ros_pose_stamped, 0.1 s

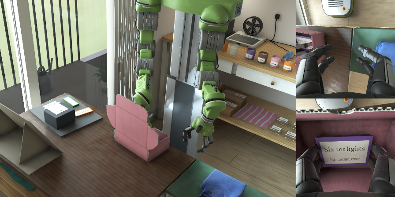R 458 90 901, 0 0 -100, 8 100 0, 117, tips 19 -69 147, 18 64 148, -18 64 148, -18 -68 147. L 419 362 1012, 0 -26 -97, -1 97 -26, 60, tips 18 38 146, 18 -38 147, -18 -37 147, -18 37 146. Base. Camera 1545 926 1968, -69 -51 -51, -62 78 5
right_pose: {position: {x: 0.4581, y: 0.0899, z: 0.9007}, orientation: {x: -0.040, y: -0.999, z: 0.001, w: 0.001}}
right_gripper: {position: 0.1168}
right_thumb: {thumb_x: 0.0187, thumb_y: -0.0689, thumb_z: 0.1470}
right_index: {index_x: 0.0184, index_y: 0.0640, index_z: 0.1479}
right_middle: {middle_x: -0.0184, middle_y: 0.0642, middle_z: 0.1478}
right_ring: {ring_x: -0.0184, ring_y: -0.0677, ring_z: 0.1467}
left_pose: {position: {x: 0.4194, y: 0.3622, z: 1.0122}, orientation: {x: 0.003, y: -0.992, z: 0.130, w: 0.001}}
left_gripper: {position: 0.0598}
left_thumb: {thumb_x: 0.0181, thumb_y: 0.0381, thumb_z: 0.1463}
left_index: {index_x: 0.0184, index_y: -0.0378, index_z: 0.1467}
left_middle: {middle_x: -0.0184, middle_y: -0.0374, middle_z: 0.1468}
left_ring: {ring_x: -0.0184, ring_y: 0.0374, ring_z: 0.1465}
base: {forward: 0.0000, left: 0.0000, turn_left: 0.000}

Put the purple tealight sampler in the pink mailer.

right_pose: {position: {x: 0.4574, y: 0.0900, z: 0.8980}, orientation: {x: -0.040, y: -0.999, z: 0.000, w: 0.000}}
right_gripper: {position: 0.1019}
right_thumb: {thumb_x: 0.0187, thumb_y: -0.0540, thumb_z: 0.1500}
right_index: {index_x: 0.0184, index_y: 0.0339, index_z: 0.1499}
right_middle: {middle_x: -0.0184, middle_y: 0.0331, middle_z: 0.1498}
right_ring: {ring_x: -0.0184, ring_y: -0.0307, ring_z: 0.1497}
left_pose: {position: {x: 0.4193, y: 0.3621, z: 1.0123}, orientation: {x: 0.003, y: -0.992, z: 0.129, w: 0.001}}
left_gripper: {position: 0.0603}
left_thumb: {thumb_x: 0.0181, thumb_y: 0.0382, thumb_z: 0.1463}
left_index: {index_x: 0.0184, index_y: -0.0381, index_z: 0.1467}
left_middle: {middle_x: -0.0184, middle_y: -0.0377, middle_z: 0.1469}
left_ring: {ring_x: -0.0184, ring_y: 0.0381, ring_z: 0.1465}
base: {forward: -0.0001, left: 0.0001, turn_left: 0.000}
